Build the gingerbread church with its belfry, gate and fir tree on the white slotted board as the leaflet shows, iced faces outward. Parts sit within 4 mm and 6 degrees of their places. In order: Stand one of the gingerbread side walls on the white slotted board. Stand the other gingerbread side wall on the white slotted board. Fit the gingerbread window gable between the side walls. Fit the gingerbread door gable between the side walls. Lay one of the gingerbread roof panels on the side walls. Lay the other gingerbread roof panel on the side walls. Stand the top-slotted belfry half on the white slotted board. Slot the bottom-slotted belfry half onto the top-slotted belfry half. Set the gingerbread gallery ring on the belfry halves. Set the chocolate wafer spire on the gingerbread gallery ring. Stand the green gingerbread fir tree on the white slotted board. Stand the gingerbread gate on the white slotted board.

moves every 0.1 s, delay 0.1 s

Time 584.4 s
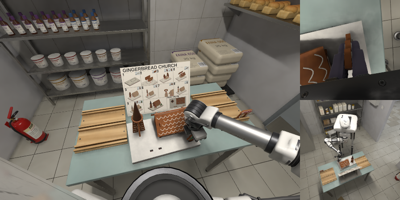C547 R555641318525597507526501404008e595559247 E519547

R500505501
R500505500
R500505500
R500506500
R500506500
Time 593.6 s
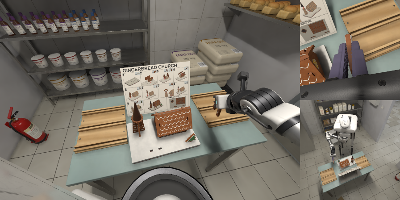C547 R571596340505569572599487506008e585549208 E519547

R461501486497481502500
R462502486497481502500
R462504486497480502500
R462505486497480503500
R463506486497480503500
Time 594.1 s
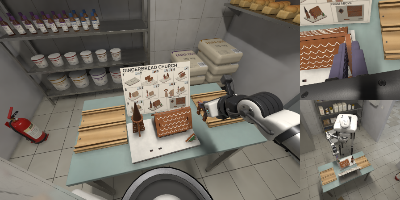C547 R551597332479573566591490540008e586558206 E519547

R465507486498481503500
R466507486498481503500
R468508485498481503500
R469509485498480502500
R470511486499480503500
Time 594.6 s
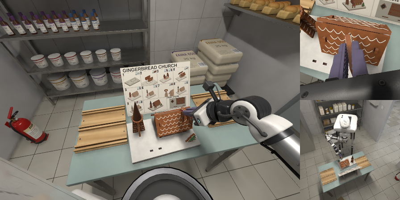C547 R535600325457573553575496566008e589567208 E519547

R472512486499481503500
R474512486499481503500
R475512487499481503500
R477513487499481503500
R479514488499481503500
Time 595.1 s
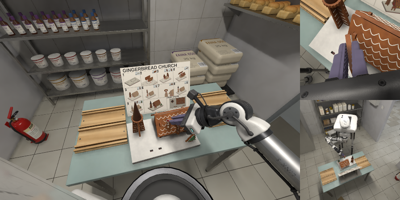C547 R521606318438571533547500588008e592579216 E519547

R481515488499480503500
R483515488500480503500
R484515488501481503500
R486515489501481503500
R488515490500481502500
